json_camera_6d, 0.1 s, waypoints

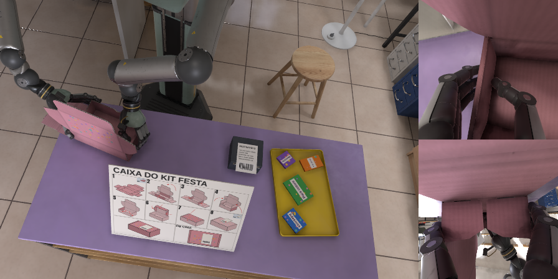R -474 -82 1147, 72 56 41, 38 -81 45, 126, tips 0 -89 136, 23 76 145, 0 79 144, -23 82 140. L -286 16 1133, -8 85 51, -95 -22 21, 13, tips 0 14 142, 23 -17 146, 0 -16 146, -23 -16 146. Base. Camera 1899, 10 -44 -89
{"right": {"position": [-0.474, -0.082, 1.147], "rotation": [-0.584, 0.169, 0.794, 0.377, -0.810, 0.450], "gripper": 0.126, "thumb": [0.000, -0.089, 0.136], "index": [0.023, 0.076, 0.145], "middle": [0.000, 0.079, 0.144], "ring": [-0.023, 0.082, 0.140]}, "left": {"position": [-0.286, 0.016, 1.133], "rotation": [-0.288, 0.473, -0.833, -0.954, -0.216, 0.207], "gripper": 0.013, "thumb": [0.000, 0.014, 0.142], "index": [0.023, -0.017, 0.146], "middle": [0.000, -0.016, 0.146], "ring": [-0.023, -0.016, 0.146]}, "base": [0.000, 0.000, 0.000]}

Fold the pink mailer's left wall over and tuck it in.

{"right": {"position": [-0.474, -0.081, 1.147], "rotation": [-0.586, 0.172, 0.792, 0.380, -0.805, 0.456], "gripper": 0.126, "thumb": [0.000, -0.082, 0.141], "index": [0.023, 0.063, 0.150], "middle": [0.000, 0.076, 0.145], "ring": [-0.023, 0.081, 0.141]}, "left": {"position": [-0.287, 0.018, 1.128], "rotation": [-0.281, 0.450, -0.848, -0.954, -0.226, 0.196], "gripper": 0.012, "thumb": [0.000, 0.013, 0.142], "index": [0.023, -0.016, 0.146], "middle": [0.000, -0.017, 0.146], "ring": [-0.023, -0.016, 0.147]}, "base": [0.000, 0.000, 0.000]}
